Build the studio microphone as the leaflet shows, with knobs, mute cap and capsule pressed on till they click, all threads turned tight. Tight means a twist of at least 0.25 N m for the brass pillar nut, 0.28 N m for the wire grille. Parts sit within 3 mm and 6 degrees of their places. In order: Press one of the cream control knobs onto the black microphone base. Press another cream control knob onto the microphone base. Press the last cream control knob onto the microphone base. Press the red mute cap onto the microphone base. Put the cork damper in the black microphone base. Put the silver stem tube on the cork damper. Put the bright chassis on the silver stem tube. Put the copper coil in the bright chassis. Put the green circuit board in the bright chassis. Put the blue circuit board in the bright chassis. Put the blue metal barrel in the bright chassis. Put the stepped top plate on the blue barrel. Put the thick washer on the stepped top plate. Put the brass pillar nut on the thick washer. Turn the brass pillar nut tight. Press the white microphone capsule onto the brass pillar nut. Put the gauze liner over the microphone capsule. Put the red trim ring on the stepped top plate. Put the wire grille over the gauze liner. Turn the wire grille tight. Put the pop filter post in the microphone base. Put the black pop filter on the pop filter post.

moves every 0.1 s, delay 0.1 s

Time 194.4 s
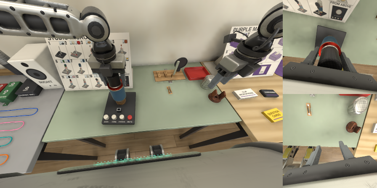C554 R575573316500600500593500536057e624524264 L470577321500600500600500500066e405507294 E494555

L500501500500500500510
hold
hold
hold
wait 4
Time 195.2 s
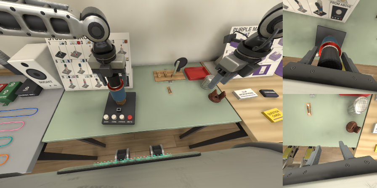C554 R575573316500600500593500536057e624524264 L470577321500600500600500500076e405508294 E494555

R500501506500502500500 L500493500
R501504516500505500500 L500481500
R503509528500508500500 L498467500500501500500
R505512540500511500500 L494455498
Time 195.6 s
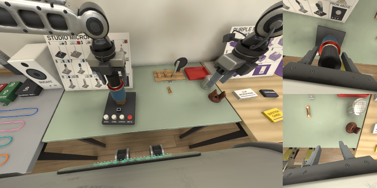C554 R575574320500600500595500532057e624523267 L470574321500600500600500500076e404506293 E494555

R509514546500514500500 L481456493500502500500
R517516546500516500500e488497524 L462469487500503500500e470490472
R527517541501516500529 L449484482500504500500e461499464
R536516534501516500500 L444494480500504500500e458509459
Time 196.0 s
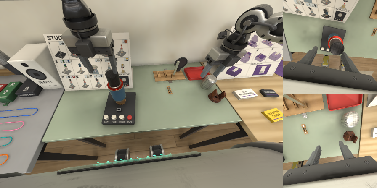C554 R579580338500600499599500513057e619523278 L461557318500600500600500497076e397500285 E494555

R540520526501515500500 L443501480499504501500e460515457
R539524520501513500500 L443505480499504501500e464519455
R533525514501510500500 L444510480500503501500e468522452
R523522508500506499500 L445518481500503501500
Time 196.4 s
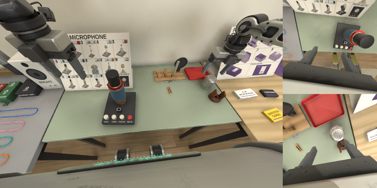C554 R596589350500600500600500491086e617524282 L437556310500600500600500491076e379506266 E494555

R512514503500503499500 L448526482499503500500
R505506501 L453532483499503500500
L461531486500503501500
L471524490
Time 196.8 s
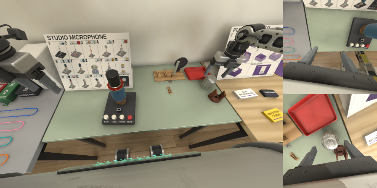C554 R602595353500600499599500485086e616526283 L417564303501600500599499487076e369518245 E494555

L483515494500501501500
L493506497
hold
L500500500
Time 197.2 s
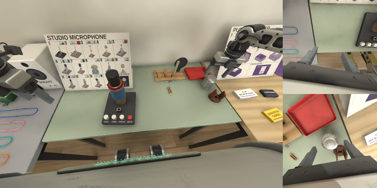C554 R602595353500600500599500485086e616526283 L406573299500600500599500484076e368523237 E494555

hold
R500505500
R500514501
R501520501
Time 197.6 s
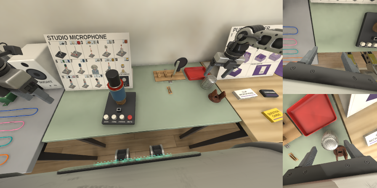C554 R602597353500600500599500485086e616527283 L406573299500600500599500484076e368523237 E494555

R501522500
R500521500
R499520500
R500515500
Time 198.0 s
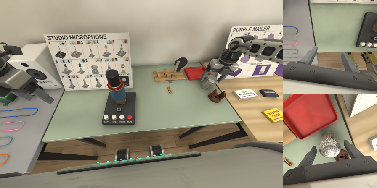C554 R602606353500600500599500485086e615529285 L406573299500600500599500484076e368523237 E494555

hold
R500501500
R500500500501501500460
R500500500501501500460
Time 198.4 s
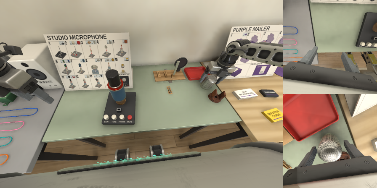C554 R602609353500600500599500484086e614531286 L406573299500600500599500484076e368523237 E494555

R500500500500500500460
R500500500500500500490
R500500500500500500490
R500500500500500500490
hold
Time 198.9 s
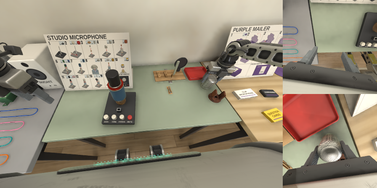C554 R602609353500600500599500484063e615531285 L406573299500600500599500484076e368523237 E494555

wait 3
R498486500500499500500
R495471499500498500500
R490455497500497500500
R486445497499497500500
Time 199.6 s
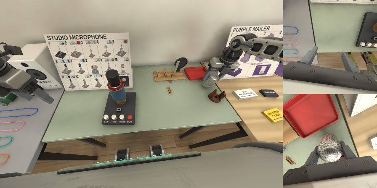C554 R601601352500600501599500486063e615529284 L406573299500600500599500484076e368523237 E494555

R485440497499497500500e502483495
R485440496499496501500e500480498
R485440496500496500500
R484440496500496500500
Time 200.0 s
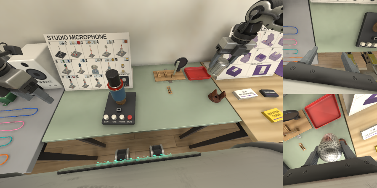C554 R594575351500600500600500491063e617521282 L406573299500600500599500484076e368522237 E494555

R482441496499495500500
R478444495499495500500
R466454492500493500500
R453467489500490500500
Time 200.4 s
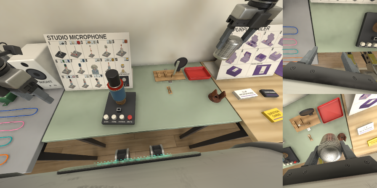C554 R585550349500600500600500498063e614514284 L406573299500600500599500484076e368522237 E494555

R445483487500489500500
R441494486499488500500e485489515
R440499486499488501500e482489517
R440500486500488501500e479490519
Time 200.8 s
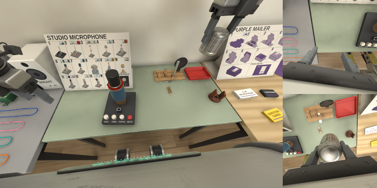C554 R561543343501600500599499516063e608509290 L406573299500600500599500484076e368523237 E494555

R439501485500489501500
R439501485500489500500
R439500486500488500500
R439499486500488501500e463490521
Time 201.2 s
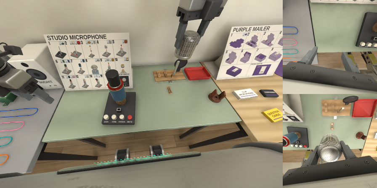C554 R538543337500600500595499531063e597505300 L406573299500600500599500484076e368522237 E494555

R440500486500488501500e460490519
R440500485500489501500e455491518
R439500485500489501500e452493516
R440500486500488500500e449495513
